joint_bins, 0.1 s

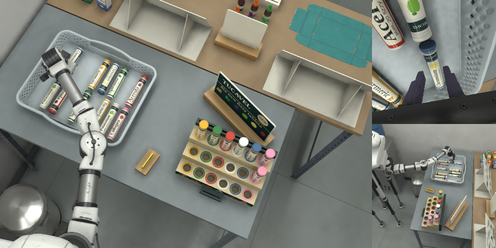R joints -2 87 -82 42 -112 73 -118, 970 293 926, 40 8 -91, 24 95 19, 35. Torso joints 645. Base. Camera 193 -250 2494, 37 1 -93, 20 -98 7

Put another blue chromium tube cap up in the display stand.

126 125 127 124 127 125 127 81 128 128 128 128
